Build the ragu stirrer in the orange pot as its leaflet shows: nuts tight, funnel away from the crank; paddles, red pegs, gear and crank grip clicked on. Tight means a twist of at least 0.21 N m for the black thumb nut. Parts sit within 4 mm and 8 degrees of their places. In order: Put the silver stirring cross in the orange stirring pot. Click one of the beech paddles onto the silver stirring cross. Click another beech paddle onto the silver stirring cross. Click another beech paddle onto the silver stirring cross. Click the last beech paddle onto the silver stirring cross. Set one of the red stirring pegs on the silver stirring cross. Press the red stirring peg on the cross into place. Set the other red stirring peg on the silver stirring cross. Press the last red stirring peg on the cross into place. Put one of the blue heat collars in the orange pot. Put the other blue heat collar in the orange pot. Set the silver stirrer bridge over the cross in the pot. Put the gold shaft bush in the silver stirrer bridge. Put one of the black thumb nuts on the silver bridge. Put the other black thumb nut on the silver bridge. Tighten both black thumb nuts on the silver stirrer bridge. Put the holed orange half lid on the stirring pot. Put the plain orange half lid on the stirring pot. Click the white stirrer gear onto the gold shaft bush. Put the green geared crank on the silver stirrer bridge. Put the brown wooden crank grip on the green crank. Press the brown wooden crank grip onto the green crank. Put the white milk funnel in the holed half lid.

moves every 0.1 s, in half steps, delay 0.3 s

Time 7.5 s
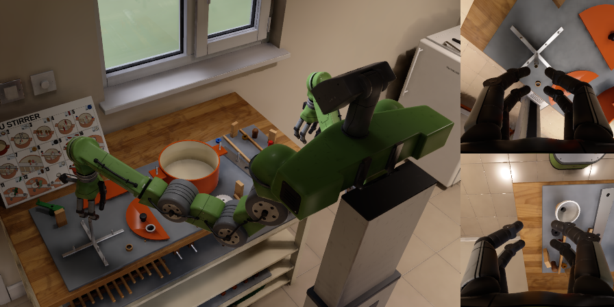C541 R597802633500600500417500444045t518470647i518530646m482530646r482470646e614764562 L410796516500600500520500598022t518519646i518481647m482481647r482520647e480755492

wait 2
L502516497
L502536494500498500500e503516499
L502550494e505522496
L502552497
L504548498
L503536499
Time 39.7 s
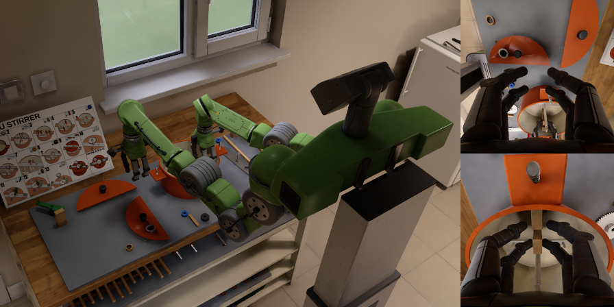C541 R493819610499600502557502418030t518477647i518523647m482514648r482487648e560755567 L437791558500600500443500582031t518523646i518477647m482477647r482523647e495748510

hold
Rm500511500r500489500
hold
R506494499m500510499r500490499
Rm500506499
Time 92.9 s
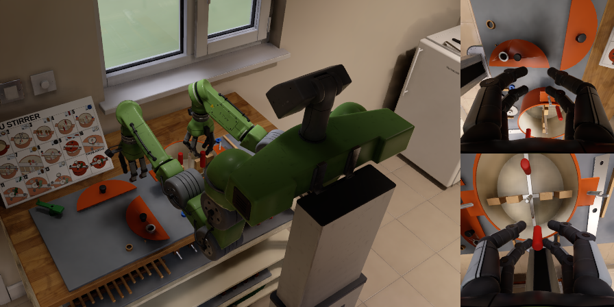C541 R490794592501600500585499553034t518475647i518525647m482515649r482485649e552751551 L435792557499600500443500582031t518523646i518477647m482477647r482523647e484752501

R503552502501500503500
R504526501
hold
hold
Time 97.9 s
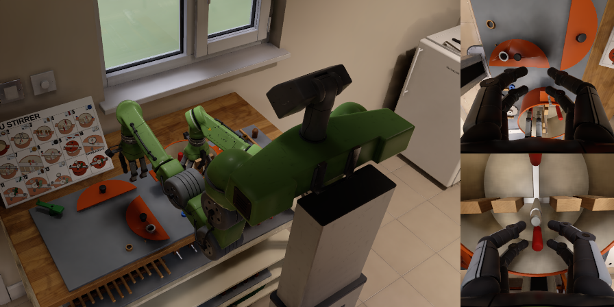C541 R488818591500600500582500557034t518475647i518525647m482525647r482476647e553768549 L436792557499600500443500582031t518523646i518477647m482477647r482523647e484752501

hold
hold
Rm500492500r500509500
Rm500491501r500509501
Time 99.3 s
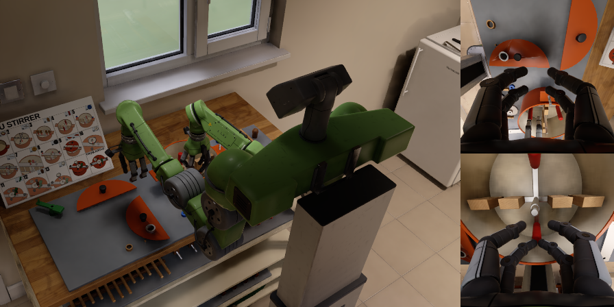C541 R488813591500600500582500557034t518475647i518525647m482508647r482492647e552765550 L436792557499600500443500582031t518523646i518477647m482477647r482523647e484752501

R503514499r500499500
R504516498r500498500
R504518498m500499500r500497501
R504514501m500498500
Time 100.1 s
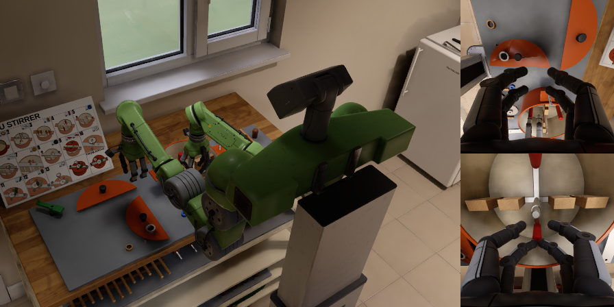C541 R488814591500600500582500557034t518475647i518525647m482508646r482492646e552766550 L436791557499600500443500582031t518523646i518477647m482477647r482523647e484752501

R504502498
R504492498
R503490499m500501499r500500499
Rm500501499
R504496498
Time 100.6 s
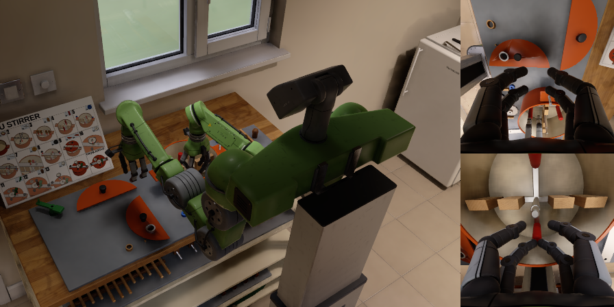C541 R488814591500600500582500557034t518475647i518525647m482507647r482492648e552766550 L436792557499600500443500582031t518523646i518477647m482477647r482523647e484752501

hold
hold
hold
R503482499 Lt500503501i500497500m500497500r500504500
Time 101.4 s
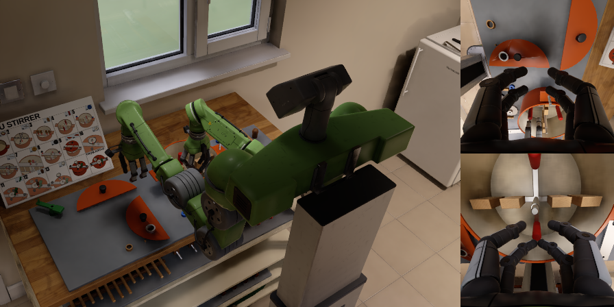C541 R488810591500600500582500557034t518475647i518525647m482508646r482492646e552764550 L436792557499600500443500582034t518525647i518475647m482475647r482524647e484752501

R592450561 L581548492500530500500e543558476
R600460566498500499500 L601560491500536500500
R594468562 L608566491498540499500
R569478545 L606568490498540499500
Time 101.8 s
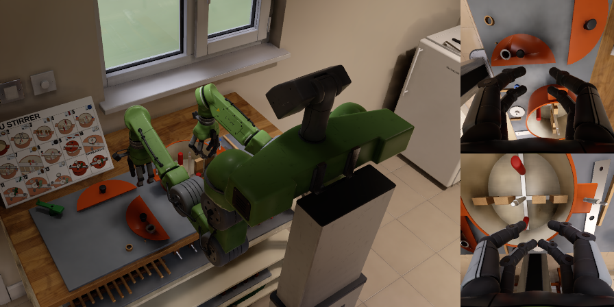C541 R498798598500600501582500557034t518475647i518525647m482508646r482492646e556757551 L444797556500600500454500589037t518526647i518474647m482474647r482526647e488757499

R542486527 L596568491499538497500
R519492511 L569572491499528497500
L539574493499516497500
L517562497
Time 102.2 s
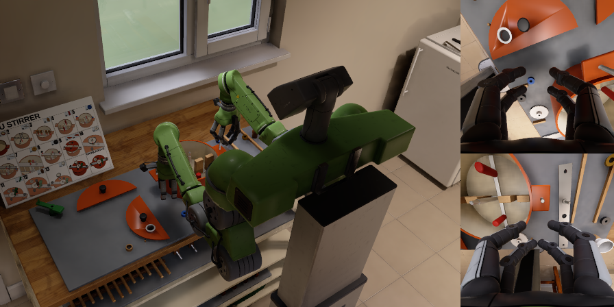C541 R515792610499600500582501557034t518475647i518525647m482508646r482492646e565752555 L467811555499600500481500598037t518526647i518474647m482474647r482526647e501769490

L506542499
L503520499
hold
hold
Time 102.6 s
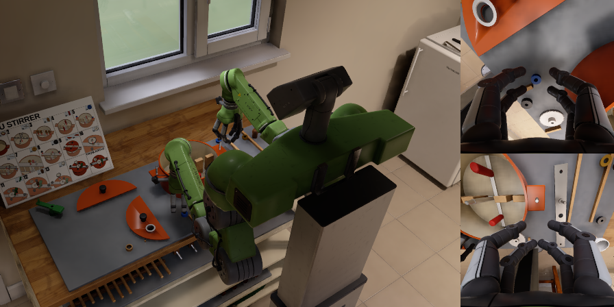C541 R517791611500600500582500557034t518475647i518525647m482508646r482492646e566751556 L474826554500600499492501600037t518526647i518474647m482474647r482527647e506778486

hold
hold
Re497514505 Le498522503
hold
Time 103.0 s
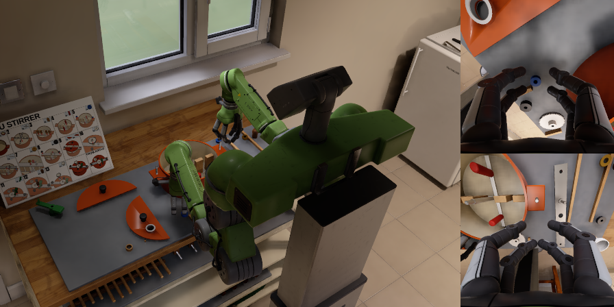C541 R517791611500600500582500557034t518475647i518525647m482508646r482492646e566751555 L475827554501600500492500600037t518526647i518474647m482474647r482527647e506780485

hold
Le499512502
hold
hold
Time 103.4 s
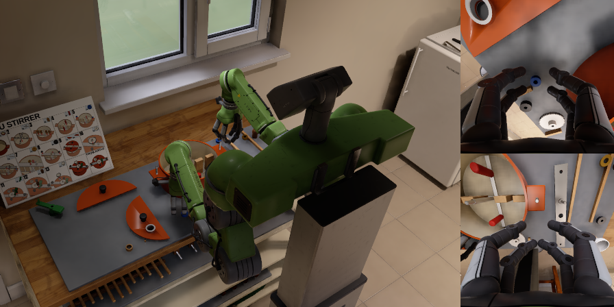C541 R517791611500600500582500557034t518475647i518525647m482508646r482492646e565753556 L475827554501600500492500600037t518526647i518474647m482474647r482527647e506781485

hold
hold
L503512495
L506528492502500501500e505508489
L505534493
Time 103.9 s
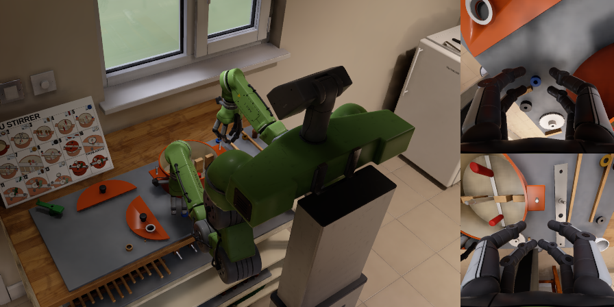C541 R517791611500600500582500557034t518475647i518525647m482508646r482492646e565753556 L475827554500600500492500600037t518526647i518474647m482474647r482527647e506782486

L502532497
L501520498
hold
hold
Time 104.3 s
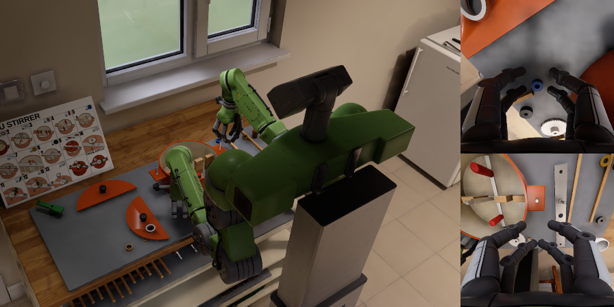C541 R517791611500600500582500557034t518475647i518525647m482508646r482492646e565752556 L475833553500600500492500600037t518526647i518474647m482474647r482527647e506783484

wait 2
Lm500509500r500491500
Lm500512500r500488500
Lm500512500
Lm500512499
Lm500510498r500495499
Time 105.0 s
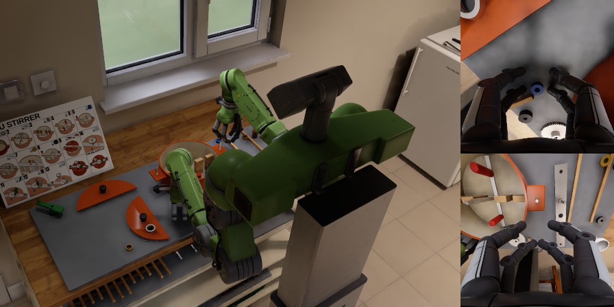C541 R517791611500600500582500557034t518475647i518525647m482508646r482492646e565752556 L475835553500600500492500600037t518526647i518474647m482475647r482525647e507785483

Lm500512497r500492498
Lm500513495r500489497
Lm500514494r500486495
Lr500484494
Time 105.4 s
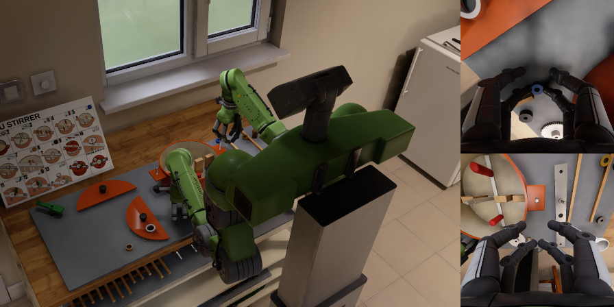C541 R517791611500600500582500557034t518475647i518525647m482508646r482492646e565752556 L475835553500600500492500600037t518526647i518474647m482483648r482518648e507785483

Lr500483493
Lm500513494r500482493
Lr500482493
L501496498
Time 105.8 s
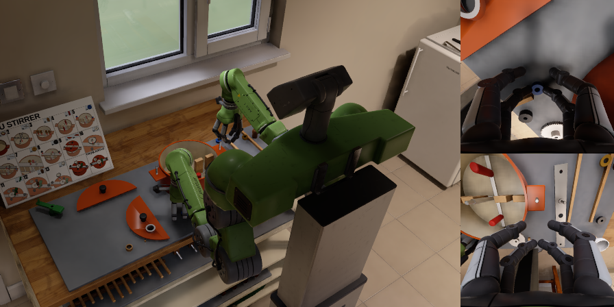C541 R517791611500600500582500557034t518475647i518525647m482508646r482492646e565752556 L475835553500600500492500600037t518526647i518474647m482484647r482517648e507785483

L501484498
L501468498
L500438500
L497416501
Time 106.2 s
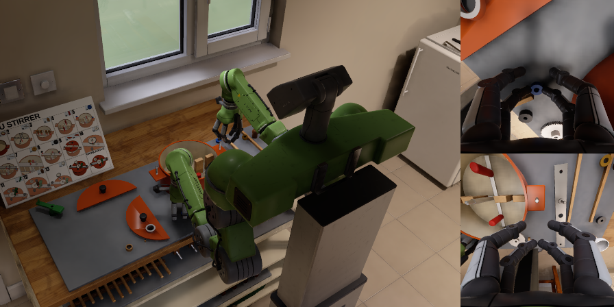C541 R517791611500600500582500557034t518475647i518525647m482508646r482492646e565752556 L475834553500600500492500600037t518526647i518474647m482483647r482516647e507785483

L481412504e484458528
Re499502502 L460420512e474460538
L436426529
L421428545
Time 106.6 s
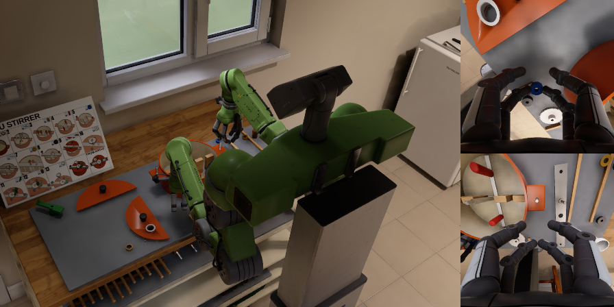C541 R517791611500600500582500557034t518475647i518525647m482508646r482492646e565752556 L474820553500600501492499600037t518527647i518474647m482483647r482516647e506779485

L422430558
L431434569
L447454578
L460476579
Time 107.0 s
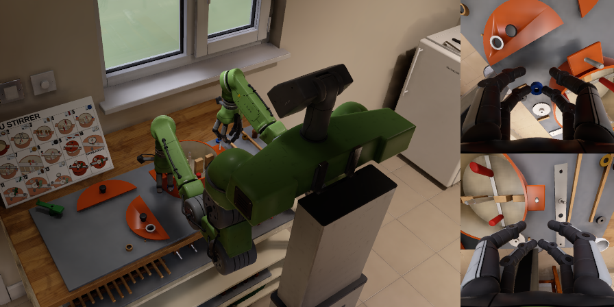C541 R517791611500600500582500557034t518475647i518525647m482508646r482492646e565753556 L460804561501600500491500600037t518527647i518474647m482483647r482516647e498768495

L475496561
L490508536
L497508515
hold
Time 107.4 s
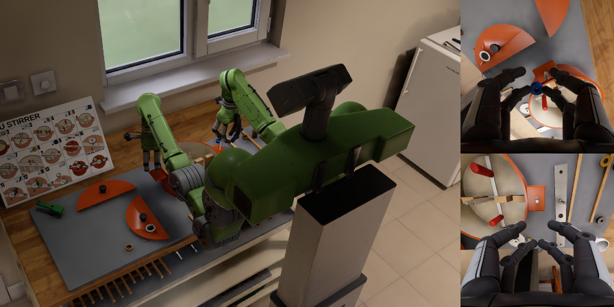C541 R517791611500600500582500557034t518475647i518525647m482508646r482492646e566753556 L449797577501600499492501600037t518527647i518474647m482483647r482516647e487757513

hold
hold
hold
hold
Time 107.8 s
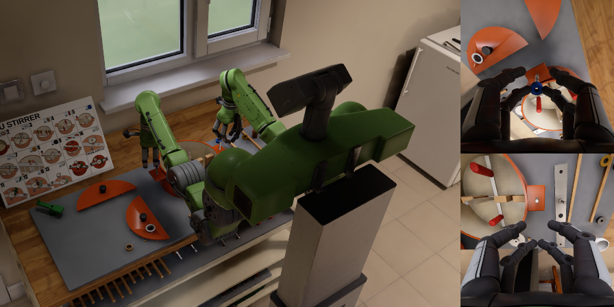C541 R517791611500600500582500557034t518475647i518525647m482508646r482492646e566753556 L448798581500600500492500600037t518527647i518474647m482483647r482516647e485757517

L503500499
L504500498
hold
hold
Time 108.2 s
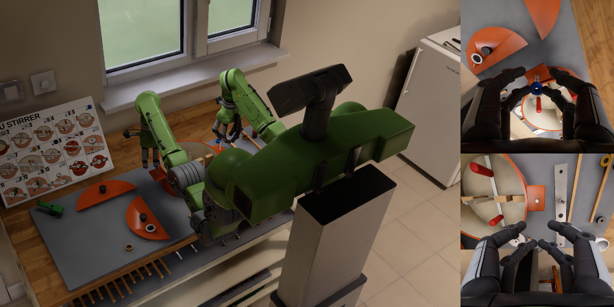C541 R517791611500600500582500557034t518475647i518525647m482508646r482492646e566753556 L448798581500600500492500600037t518527647i518474647m482483647r482516647e485757517

hold
hold
hold
hold
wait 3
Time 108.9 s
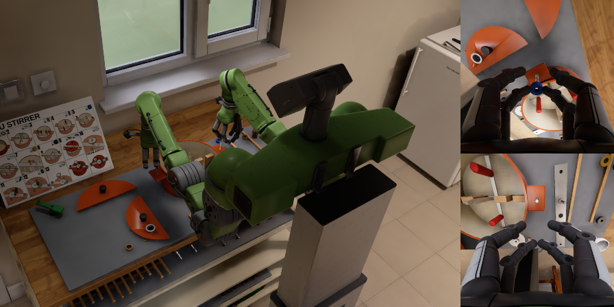C541 R517791611500600500582500557034t518475647i518525647m482508646r482492646e566753556 L448798581500600500492500600037t518527647i518474647m482483647r482516647e485758516

L502496497
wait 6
L498508499
L497516501
L498518499
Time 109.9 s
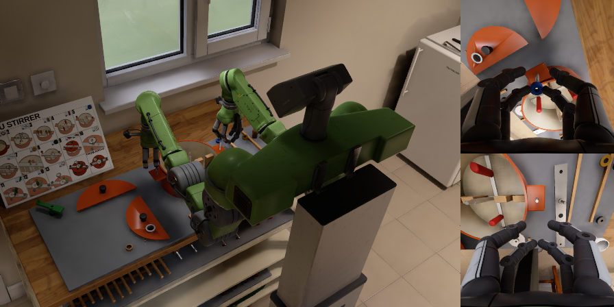C541 R517791611500600500582500557034t518475647i518525647m482508646r482492646e566753556 L448798581500600500492500600037t518527647i518474647m482483647r482516647e485757516

L501518498
L501526498
L501530498
L502534497
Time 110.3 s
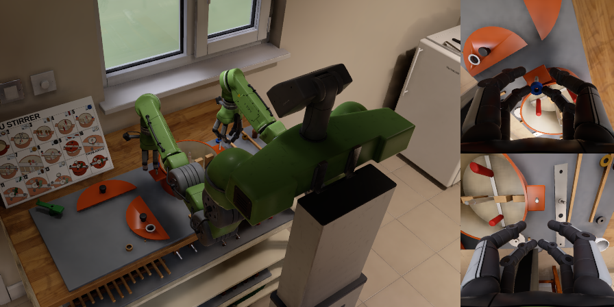C541 R517791611500600500582500557034t518475647i518525647m482508646r482492646e566753556 L447801581500600500492500600037t518527647i518474647m482483647r482516647e485759517

L502532497
L501522498
L501512498
L501504498
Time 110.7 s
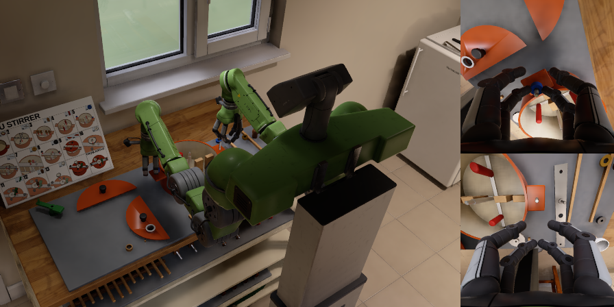C541 R517791611500600500582500557034t518475647i518525647m482508646r482492646e566753556 L447808581500600500492500600037t518527647i518474647m482483647r482516647e485764516

hold
hold
Lm500490500r500511500
Lm500489499r500510499
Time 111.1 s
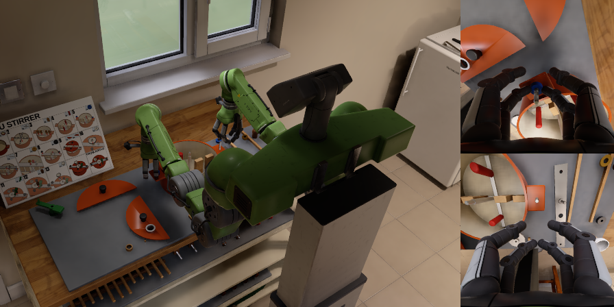C541 R517791611500600500582500557034t518475647i518525647m482508646r482492646e566753556 L447811581500600500492500600037t518527647i518474647m482483647r482516647e485766516

Lm500489499r500510499
Lm500493500r500509500
Lm500499500r500503500
Lm500502501
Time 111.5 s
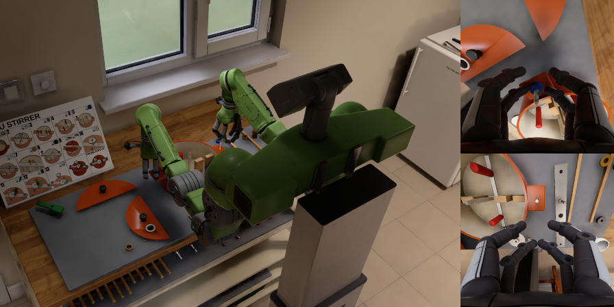C541 R517791611500600500582500557034t518475647i518525647m482508646r482492646e566753556 L447811581500600500492500600037t518527647i518474647m482475646r482523646e485766516

Lr500499500
Lm500502500
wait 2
R502500504500516500500m500517500r500483500 L501486498
R502502508502534501500t500498500i500502500m500518500r500481500 L501468496
R501502516502558501500 L498444496
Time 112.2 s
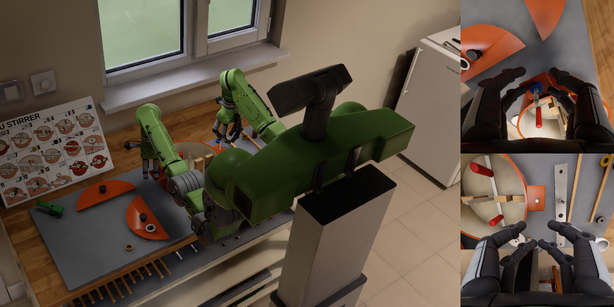C541 R517791611500600500582500557034t518475647i518525647m482508646r482492646e566753556 L447811581500600500492500600037t518527647i518474647m482474647r482527646e485766516

R500502522504580501500i500501500 L494430491
R500502524504590501500m500503500 L478440480
R500504524503592499500 L457460463
R499506526503594499500 L434474445
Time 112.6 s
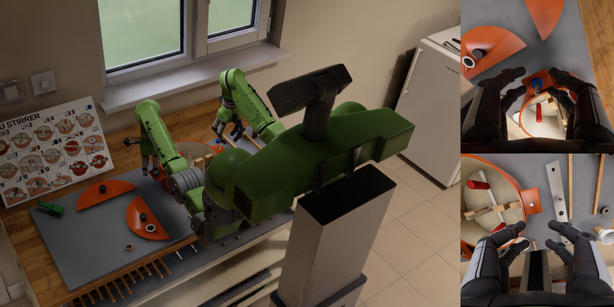C541 R517792613500600500594500535037t518474647i518526647m482523646r482476646e565754557 L447805581500600501492499600037t518527647i518474647m482474647r482527646e485762516

R497504525506594499500 L414482431
R499504523504592498500 L407486424
R500504524504592498500 L407486424
R501504527502592497500 L415486430
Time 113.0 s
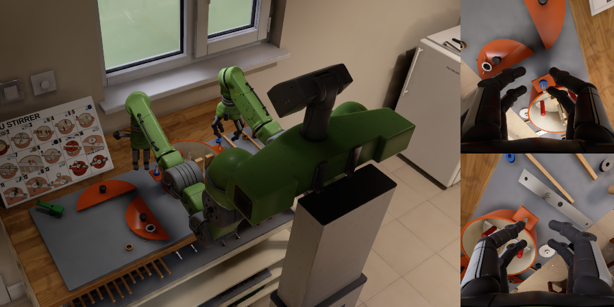C541 R516793619501600502594499466037t518473647i518526647m482526647r482473646e562758562 L438795574500600501492499600037t518527647i518474647m482474647r482527646e481755513

R499504526502592497500 L426488437
R501504527502594497500 L447490457
R501504527501594498500 L469494474499500502500
R502504526501594498500 L487498487
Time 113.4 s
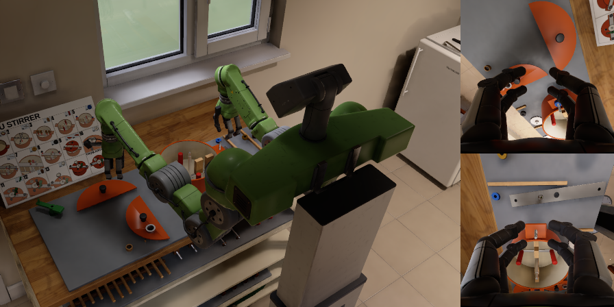C541 R516794625506600502550499414037t518473647i518526647m482526647r482473646e558758568 L418792558501600501492499600037t518527647i518474647m482474647r482527646e472752506

R502506526501592498500 L499496494e497488501
R504510527499592497500
R504516527499594497500
R502526526499592497500
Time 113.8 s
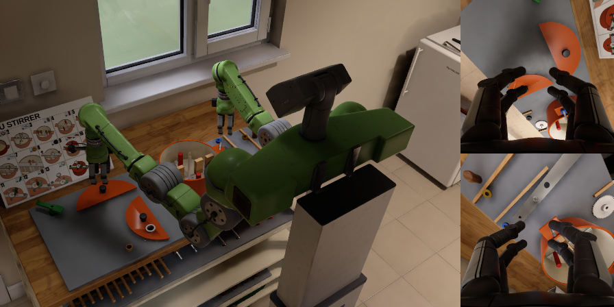C541 R515795631508600497482499402037t518473647i518526647m482526647r482473646e556756574 L409791551500600500492500600037t518527647i518474647m482474647r482527646e467750504

R502536526498592499500
R502540526500594500500
R502542526500592500500
R505544525499592502500
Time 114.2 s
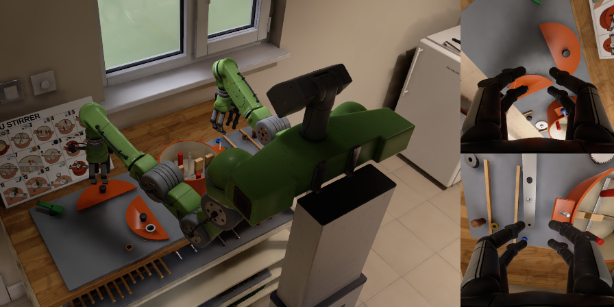C541 R515800637507599491423500436037t518473647i518526647m482526647r482473646e554757581 L409791551500600500492500600037t518527647i518474647m482474647r482527646e468748504

R505546525499592502500
R503548524499594502500
R502548526499592504500
R500548524499590504500
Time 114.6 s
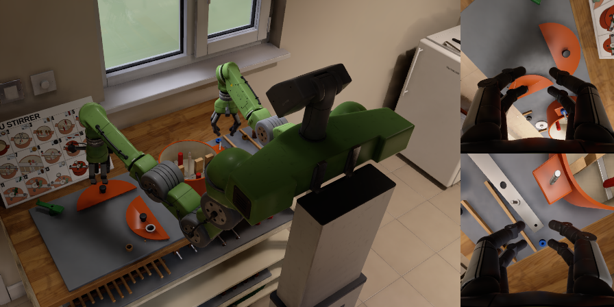C541 R515809643500599486400500501037t518473647i518526647m482526647r482473646e555762587 L409791551500600500492500600037t518527647i518474647m482474647r482527646e468748504

R501546523501584503500
R501536516501564503500
R502522508502542504500
R502508504503520502500
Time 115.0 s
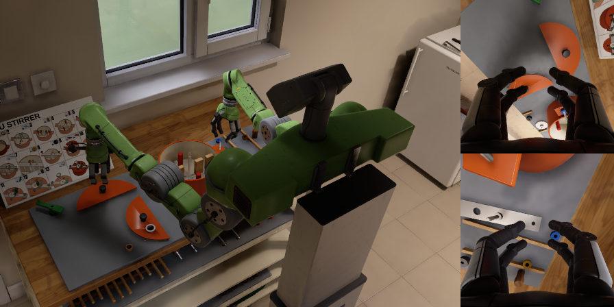C541 R514820649490599488423500564037t518473647i518526647m482526647r482473646e558762589 L409791551500600500492500600037t518527647i518474647m482474647r482527646e468748504

R503500499502506501500
hold
hold
hold
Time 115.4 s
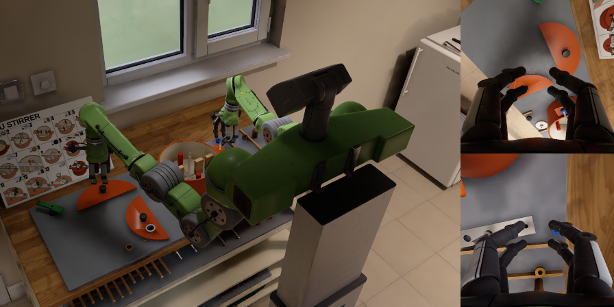C541 R514826652485599492450499587037t518473647i518526647m482526647r482473646e560764589 L409791551500600500492500600037t518527647i518474647m482474647r482527646e468748504

hold
R502498494
hold
R503498495
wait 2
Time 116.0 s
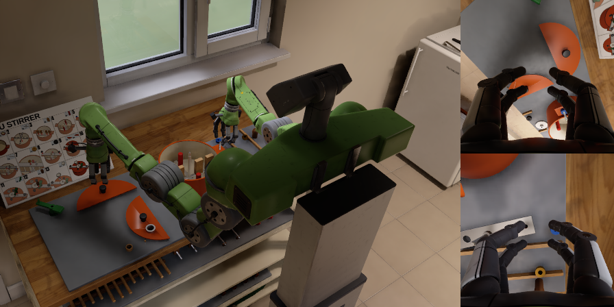C541 R514826652485599492450499587037t518473647i518526647m482526647r482473646e560765588 L409791551500600500492500600037t518527647i518474647m482474647r482527646e468748504

B500499500
B506493500
B516482500
B523473501
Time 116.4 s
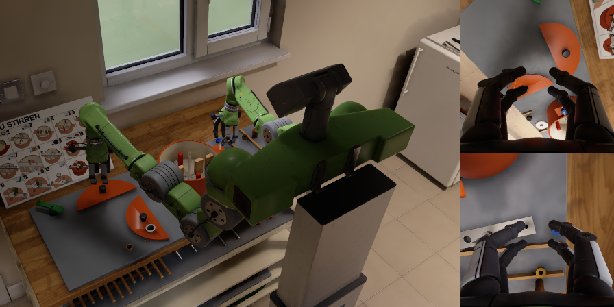C541 R514826652485599492450499587037t518473647i518526647m482526647r482473646e560765588 L409791551500600500492500600037t518527647i518474647m482474647r482527646e468748504

B524471501
B519477500
B510489499
hold
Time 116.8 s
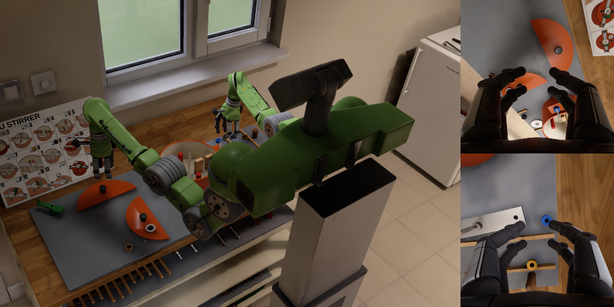C541 R516825662485599492450499587037t518473647i518526647m482526647r482473646e562764597 L412791561500600500491500600037t518527647i518474647m482474647r482527646e470748512

hold
hold
R504500498
hold
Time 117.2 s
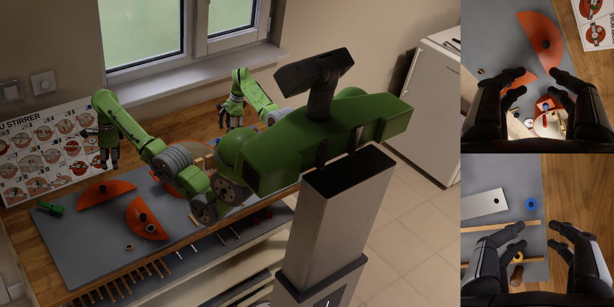C541 R519826669485598492450499587037t518473647i518526647m482526647r482473646e565766604 L414791568500600500492500600037t518527647i518474647m482474647r482527646e472748520

hold
hold
hold
hold
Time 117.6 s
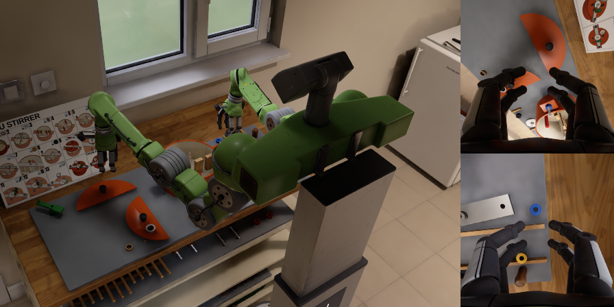C541 R518826668485599492450499587037t518473647i518526647m482526647r482473646e564765604 L413791567500600500492500600037t518527647i518474647m482474647r482527646e472748520

R491490484500498500500
R477490477500496500500
R458490466500492500500
R446492455500488500500
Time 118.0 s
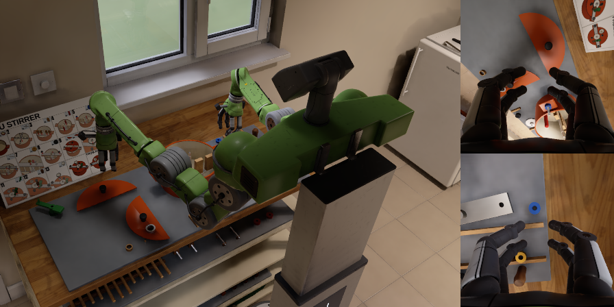C541 R518825667485599492450499587037t518473647i518526647m482526647r482473646e565765604 L414791567500600500492500600037t518527647i518474647m482474647r482527646e472748520

R454498461500490500500
R472508474500494500500 L502498497
R490506486
hold
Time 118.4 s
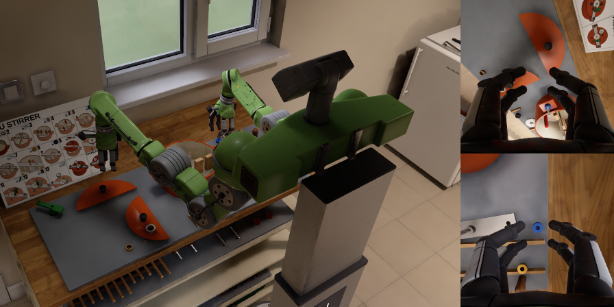C541 R508824660486599491444499583037t518473647i518526647m482526647r482473646e560766601 L414791567500600500492500600037t518527647i518474647m482474647r482527646e472748520

R503498499
hold
R502498497
hold
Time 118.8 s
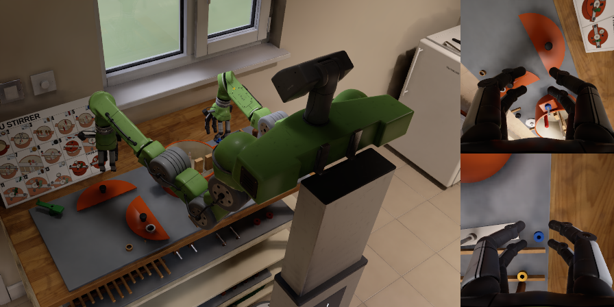C541 R505825658486599491443499582037t518473647i518526647m482526647r482473646e558767599 L414791567500600500492500600037t518527647i518474647m482474647r482527646e472748520

hold
hold
hold
hold
hold
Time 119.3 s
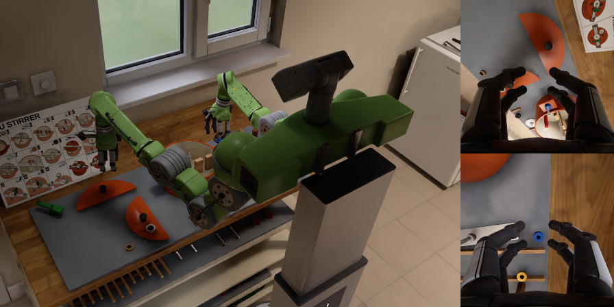C541 R505825658486599491443499582037t518473647i518526647m482526647r482473646e558766600 L414791567500600500492500600037t518527647i518474647m482474647r482527646e472748520

R503496499
hold
R504498498
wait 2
R506514499498500499500
R506532499
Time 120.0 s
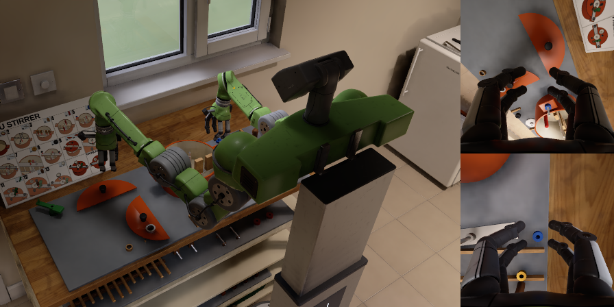C541 R505825658486599491443499582037t518473647i518526647m482526647r482473646e558766600 L414791567500600500492500600037t518527647i518474647m482474647r482527646e472748520

R506538499
R504534498
R504518498
hold
